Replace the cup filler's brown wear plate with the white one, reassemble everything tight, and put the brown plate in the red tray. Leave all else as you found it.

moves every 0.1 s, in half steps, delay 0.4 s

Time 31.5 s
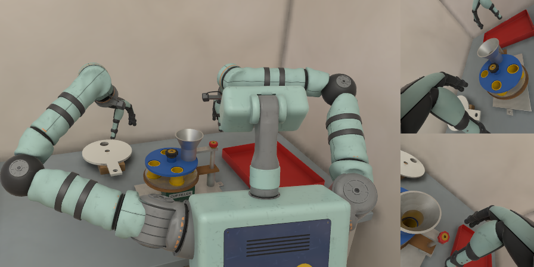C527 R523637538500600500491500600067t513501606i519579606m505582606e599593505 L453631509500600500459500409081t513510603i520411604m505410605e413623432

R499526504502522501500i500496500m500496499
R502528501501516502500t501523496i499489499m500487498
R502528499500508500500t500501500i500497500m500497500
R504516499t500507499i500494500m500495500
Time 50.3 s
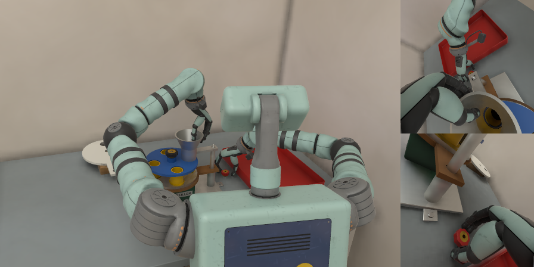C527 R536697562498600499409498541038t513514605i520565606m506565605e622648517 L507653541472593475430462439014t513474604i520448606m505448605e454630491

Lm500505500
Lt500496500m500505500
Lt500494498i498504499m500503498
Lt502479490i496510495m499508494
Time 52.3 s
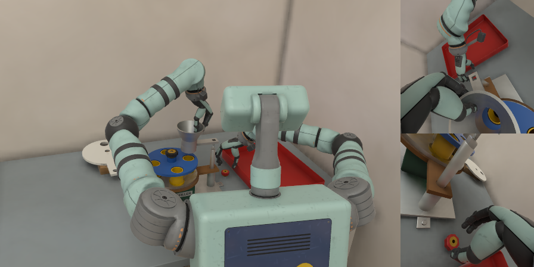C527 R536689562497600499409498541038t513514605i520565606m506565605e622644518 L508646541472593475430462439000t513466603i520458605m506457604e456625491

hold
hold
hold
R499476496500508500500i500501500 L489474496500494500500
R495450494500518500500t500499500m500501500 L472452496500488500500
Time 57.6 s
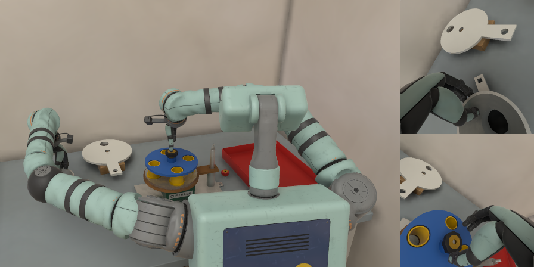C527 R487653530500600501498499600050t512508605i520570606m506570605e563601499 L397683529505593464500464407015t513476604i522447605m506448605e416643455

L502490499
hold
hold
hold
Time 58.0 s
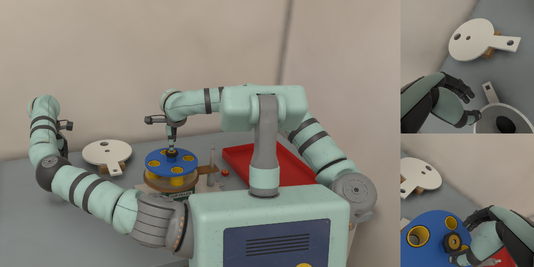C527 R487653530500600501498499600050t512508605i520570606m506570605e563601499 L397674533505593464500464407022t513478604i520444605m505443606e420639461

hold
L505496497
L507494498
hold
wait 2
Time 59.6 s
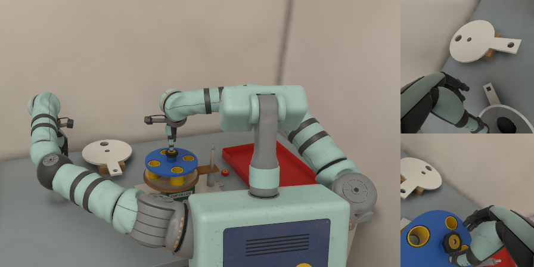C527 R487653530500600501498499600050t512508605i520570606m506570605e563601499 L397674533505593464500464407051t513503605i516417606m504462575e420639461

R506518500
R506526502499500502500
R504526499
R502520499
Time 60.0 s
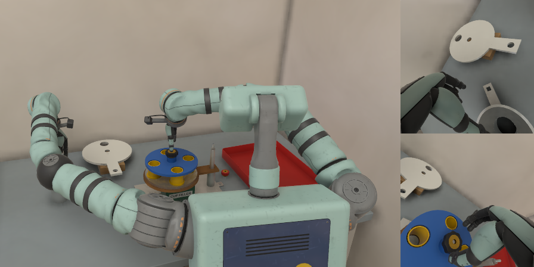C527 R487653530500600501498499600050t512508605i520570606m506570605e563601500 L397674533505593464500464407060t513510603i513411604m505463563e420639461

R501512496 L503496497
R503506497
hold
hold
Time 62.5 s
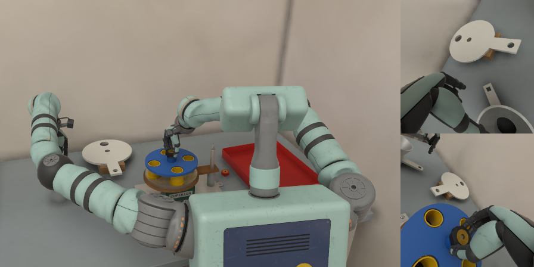C527 R488660530500600500445500583034t515516605i520564605m505561605e576611511 L397674533505593464500464407060t513510603i513412604m505463563e420639461

R505496497499454502500m499482493
R504496499500456500500t506534488
R504496499500474500500t506532488
R505496497500492500500t505530490i498484496m499484494
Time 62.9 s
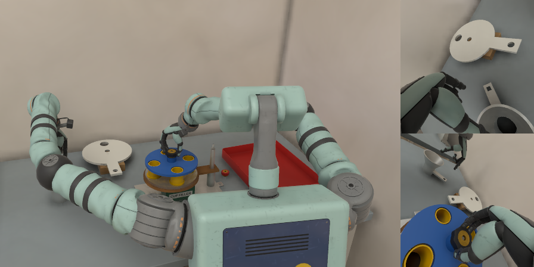C527 R487660530500600500419500559033t508516604i521562605m506562605e581618515 L397674533505593464500464407060t513510603i513412604m505463563e419639461

Rt504528491m499485495
Rt504527491i498485496
Rt504526492m500486495
hold
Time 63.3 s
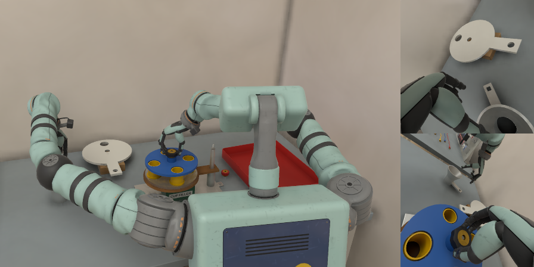C527 R487660530499600500406499533033t510517604i520562605m506562605e584625518 L397674533505593464500464407060t513510603i513412604m505463563e419639461

hold
Rt505528491i498484496m499485495
hold
Rt505529490m499484494
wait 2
Ri497483495
Rt503515497i498491499m500492498
R507496496t500499500i500499500m500499500
R512496495i500501500m500501500
R517496493t500498500i500501500m500501500
R524496491t500497500i500500499m500500499
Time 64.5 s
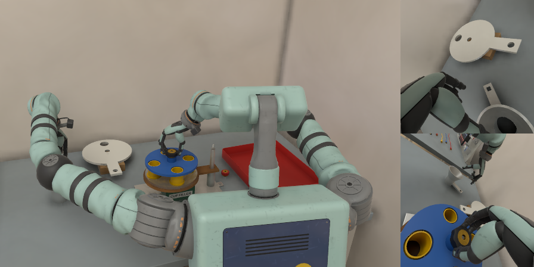C527 R488660530499600500405499532033t511517604i521563605m505562605e584625518 L397674533505593464500464407060t513510603i513412604m505463563e419639461

R528496490t500497500i500499500m500499499
R525496479t501491500i499501500m500501499
R516496461t501488500i498503500m500504499
R517496453i498501500
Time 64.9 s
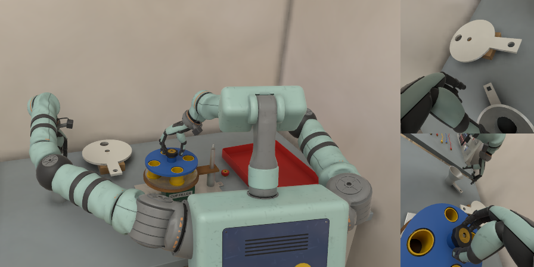C527 R489660530499600500405499533041t511515604i522570606m505569606e585625518 L397674533505593464500464407060t513510603i513412604m505463563e419639461

R524496457t501494500i498501500m501495499
R531496474i499500500m501489500
R537498495i500498500m499486500
R538498514m498486500
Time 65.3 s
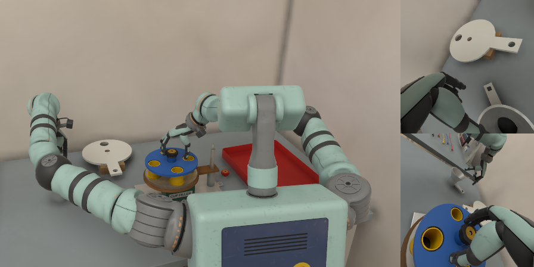C527 R492660525499600500405499533063t512506604i521578605m505586605e589624518 L397674533505593464500464407060t513510603i513412604m505463563e419639460

R536498532m497489500
R530500547m494492500
R514502550m496500500
R499500546m497502501
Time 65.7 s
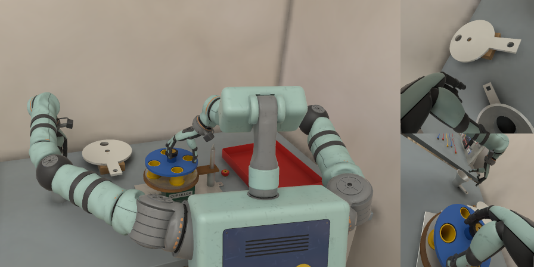C527 R497660520499600500405499531064t512502604i520577605m510581604e593622518 L397673533505593464500464407060t513510603i513412604m505463563e420639461

R485500535i499506500m500504501
R475500520m501505501
R468498503i500510499
R465498483i502511499
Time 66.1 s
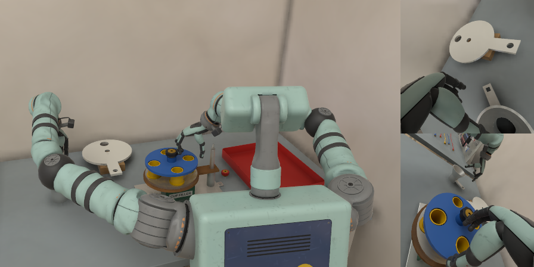C527 R502659529499600500405499532056t512502604i521571606m505571604e598624519 L397673533505593464500464407060t513510603i513412604m505463563e420639461

R467498463i502510499
R476496449i503506499
R488494442i504498500
R506496445i503495501
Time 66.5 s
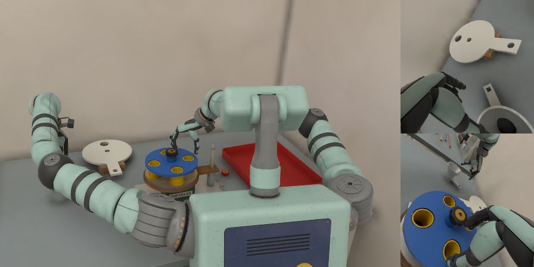C527 R497660534499600500406499533060t513502604i516573606m505576605e593625519 L397674534505593464500464407060t513510603i513412604m505463563e420639461

R522496456i502494501m502490500
R532496476i500495501m501486500
R539498495i500496501m499485500
R540500514m498486499
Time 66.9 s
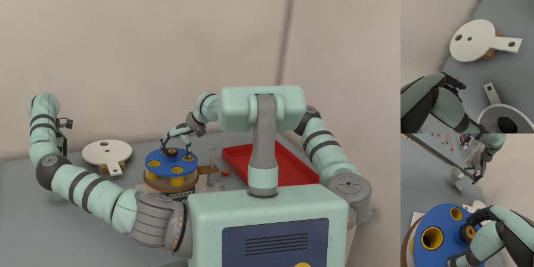C527 R492660523499600501406499533070t512502604i520582604m505587605e589623518 L396674533505593464500464407060t513510603i513412604m505463563e419639460

R534500531i500499500m497490499
R524500543
R513500548499502498500m498501501
R499500546m498505501
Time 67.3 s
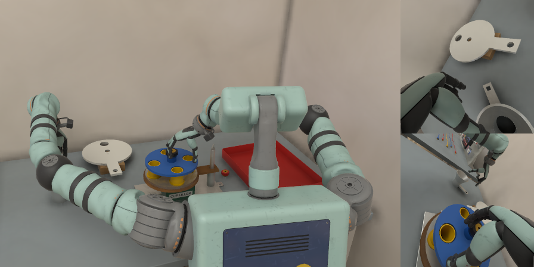C527 R498659520499600500405499532062t512502604i520577605m509576605e593622518 L397673533505593464500464407060t513510603i513412604m505463563e419639461

R487500536i498506499m499507501
R477500520i499509499
R468500503i500511499m501504500
R465498483i501512499
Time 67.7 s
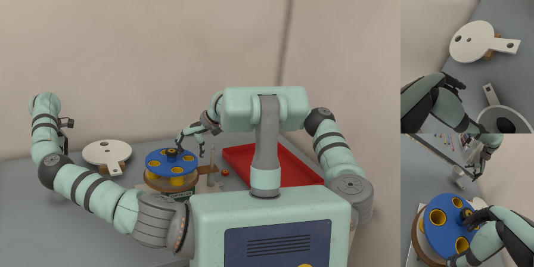C527 R502659529499600500405499532055t513502604i521570606m506569604e598624519 L397673533505593464500464407060t513510603i513412604m505463563e420639461

R467498465i502511499e466490494
R475496459
Ri504498501
Ri503496501
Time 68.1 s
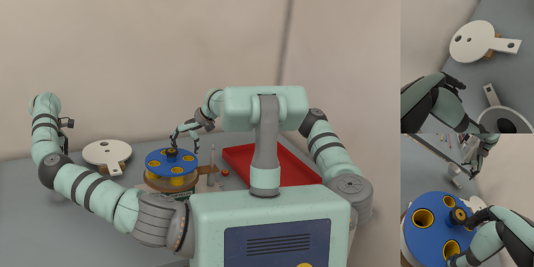C527 R497659534500600500406500533060t513502605i516574605m505576605e593625519 L397674534505593464500464407060t513510603i513412604m505463563e420639461

R506498494i503495501m501495500
Ri502494501m502493500
Ri501492501m502492500
Ri500491501m502491500
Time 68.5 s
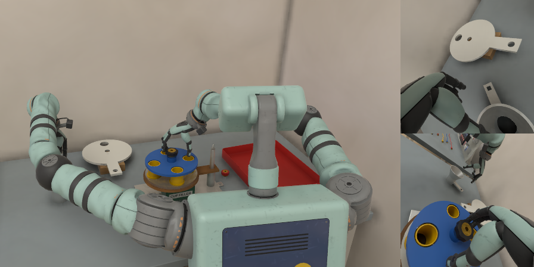C527 R492659529500600500406500533068t513502604i519584604m504581605e588623518 L396674533505593464500464407060t513510603i513412604m505463563e419639460

Ri500490501m501490500
Ri499490502m501490500
Ri499489502m501489500
Rm501489500
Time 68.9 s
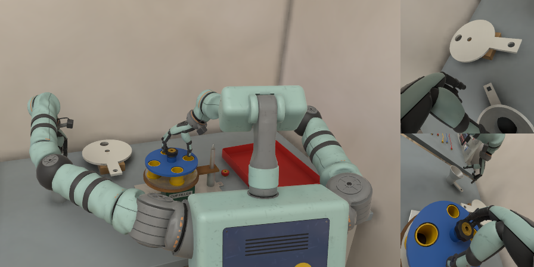C527 R492659529500600500406500533067t512502604i522582604m505581605e588623518 L397674533505593464500464407060t513510603i513412604m505463563e419639460

Ri498488501m501488499
Ri498488501m501488499
Ri498487500m501487499
Ri498486500m501487499
Rm501486499
Ri498486500
Ri498486500
Ri498485500m501486498
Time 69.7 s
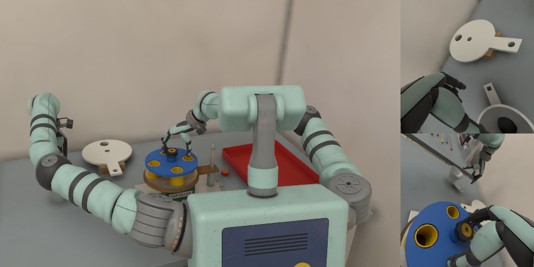C527 R491659529499600500405499533064t512502604i521579605m505579605e588623518 L396674533505593464500464407060t513510603i513412604m505463563e419639460

hold
Ri498484500m501485498
hold
Ri498484500
Ri498483500m501485498
hold
Ri497483500
Ri497482500m501484498
hold
hold
Ri498481500
hold
Rm501484497
Ri498481500
Rm501483497
Ri498480500
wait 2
R514496481
R512496462i497480499m501483498
R519496451
R531496459
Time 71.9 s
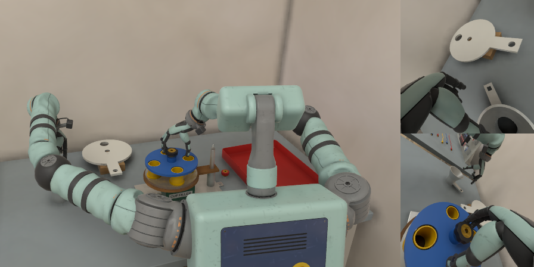C527 R491659529499600500405499533063t512502604i520577606m505577605e588623518 L396674533505593464500464407060t513510603i513412604m505463563e419639460

R537496480i500503500m498480497
R537498501i502515501
R533500516i502517501m499504501
R527500527i502512500m500513503
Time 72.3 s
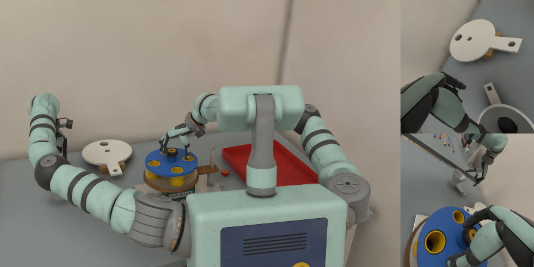C527 R491659523499600500405499532056t512502604i518562605m509579605e589622518 L396674533505593464500464407060t513510603i513412604m505463563e419639460

R520498536m499515502
R514498544m499514501
R499500544i499505499m498513500
R484500537i499507499m499506500
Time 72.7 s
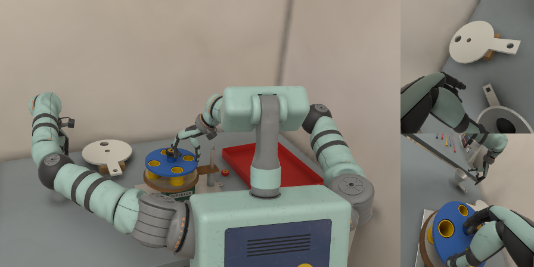C527 R499659522499600500405499533051t513502605i519571606m507561603e595621518 L397674533505593464500464407060t513510603i513412604m505463563e420639461

R473500519i500509499m499500500
R466498500i501510499m500497500
R465496479i502511499
R468494461
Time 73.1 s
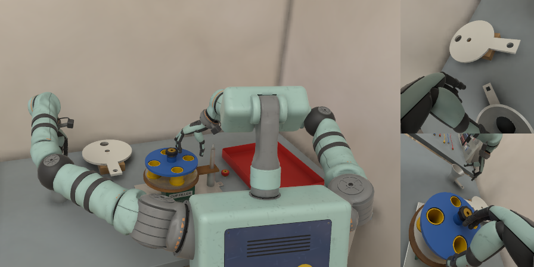C527 R502659531500600500405500532059t513502604i520570606m506577605e597624519 L397673533505593464500464407060t513510603i513412604m505463563e420639461

R478494447
R492494445i504497501
R508496448i503494501
R521496458i501494501m502488501
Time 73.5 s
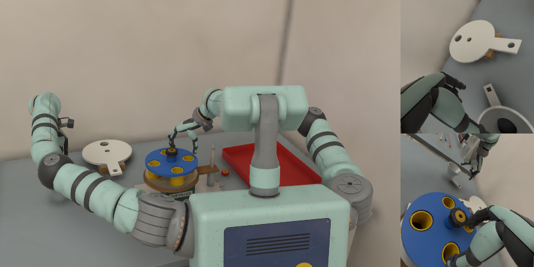C527 R495659533500600500406500534065t512502604i516582604m505577605e589623518 L397674534505593463500463407060t513510603i513412604m505463563e419639461

R532496476i499495501m501484501
R539496495m499483500
R539498516m497485499
R534500533i500499500m497490499
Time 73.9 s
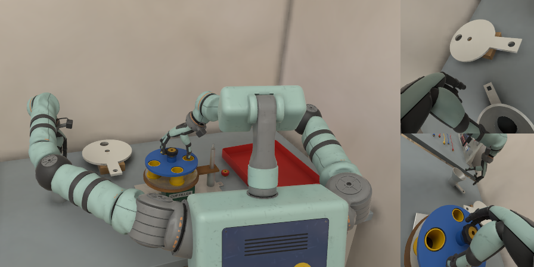C527 R492659524500600500406500533070t512502604i521582605m505588604e589622518 L396674533505593464500464407060t513510603i513412604m505463563e419639460

R523500542m498497500
R511498545m498501501
R497498539m499505501
R484498531i500506500m500507501
